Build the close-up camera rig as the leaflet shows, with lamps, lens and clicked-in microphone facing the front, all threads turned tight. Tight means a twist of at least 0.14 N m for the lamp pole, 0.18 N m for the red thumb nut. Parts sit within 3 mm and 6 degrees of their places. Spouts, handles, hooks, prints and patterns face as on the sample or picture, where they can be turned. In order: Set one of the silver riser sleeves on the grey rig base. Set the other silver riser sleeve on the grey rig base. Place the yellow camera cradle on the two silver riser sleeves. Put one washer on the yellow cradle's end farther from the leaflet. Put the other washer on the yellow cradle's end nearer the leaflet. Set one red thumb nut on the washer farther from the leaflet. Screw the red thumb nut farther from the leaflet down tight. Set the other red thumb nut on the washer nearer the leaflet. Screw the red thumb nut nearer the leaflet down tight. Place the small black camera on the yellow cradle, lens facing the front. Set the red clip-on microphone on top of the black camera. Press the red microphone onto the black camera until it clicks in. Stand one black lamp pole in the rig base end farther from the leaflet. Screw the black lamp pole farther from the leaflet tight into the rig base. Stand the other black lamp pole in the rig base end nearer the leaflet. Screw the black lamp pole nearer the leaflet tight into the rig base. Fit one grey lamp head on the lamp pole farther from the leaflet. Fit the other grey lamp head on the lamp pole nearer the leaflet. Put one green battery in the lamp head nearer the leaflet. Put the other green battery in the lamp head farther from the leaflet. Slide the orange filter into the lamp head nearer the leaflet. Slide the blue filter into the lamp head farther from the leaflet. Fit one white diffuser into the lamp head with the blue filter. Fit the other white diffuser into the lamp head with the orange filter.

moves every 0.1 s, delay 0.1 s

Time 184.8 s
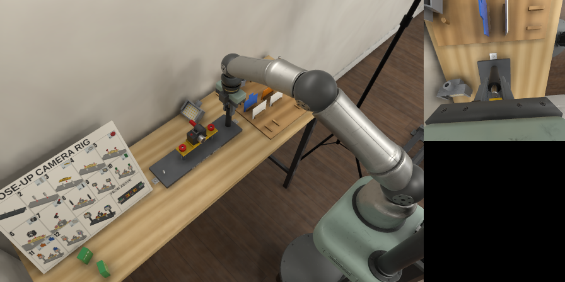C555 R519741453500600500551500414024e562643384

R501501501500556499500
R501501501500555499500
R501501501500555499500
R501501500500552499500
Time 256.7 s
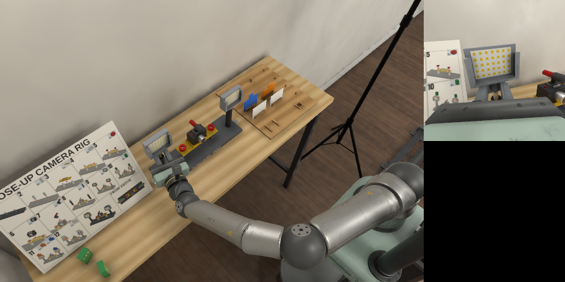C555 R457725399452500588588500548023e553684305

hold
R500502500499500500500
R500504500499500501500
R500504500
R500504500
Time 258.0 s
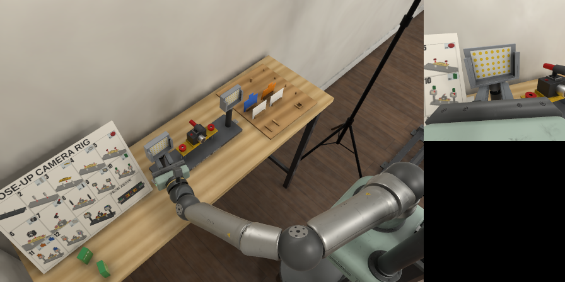C555 R457730399452500588588501548023e552688305

R500504500
R500504500
hold
R500502500499500500500
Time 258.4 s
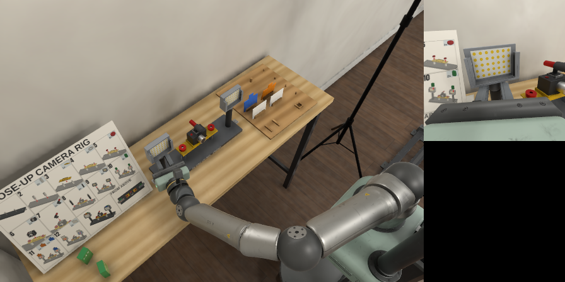C555 R457732399452500588588501548023e552689305

hold
hold
R500500500500500500500
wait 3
R500500500500500500515
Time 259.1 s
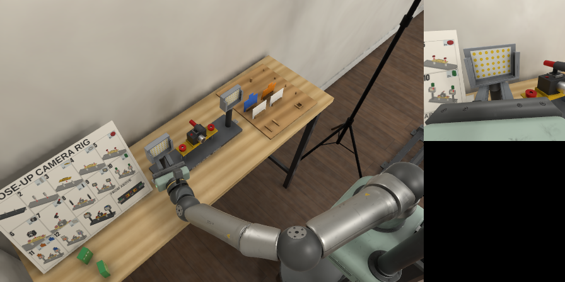C555 R457732399452500588588501548023e552689305

hold
hold
hold
R502501495
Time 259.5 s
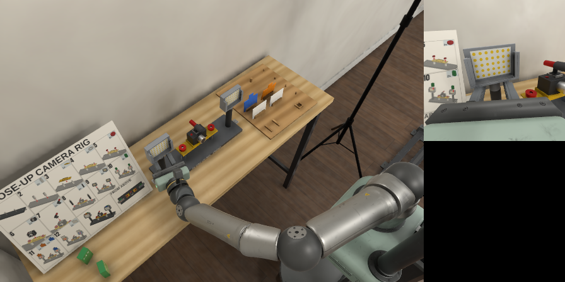C555 R457732399452500588588501548038e552689305

R509501484
R513502474498500498500
R512503470496500494500
R508504474493500488500
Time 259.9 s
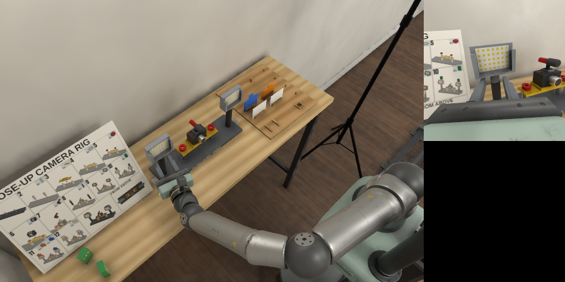C555 R461733389452505588588499548038e557684299

R501506481489499481500
R494508487486498477510
R492508490485496476500
R491507489484495477500
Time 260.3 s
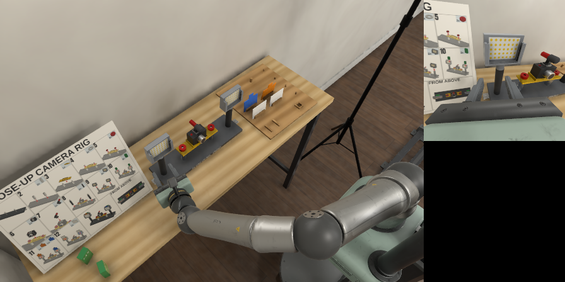C555 R460736382456537582583481553048e557663311

R492507488483494478500
R492507489483493479503
R493507488482492480500
R493507487481492480500
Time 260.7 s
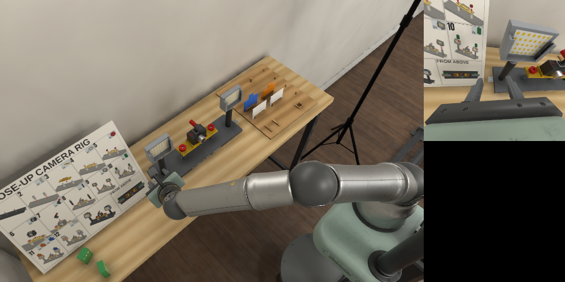C555 R457739377466569564569472567051e554651333

R493507487480491481500
R494507487479491482500
R495507487478491483500
R495507486478490483500
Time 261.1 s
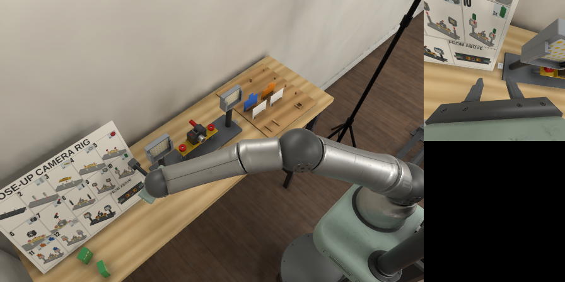C555 R454741371481592535551479583051e549655353

R494507486478490484500
R495506487480491487500
R497505490484493490500
R498503493489496493500
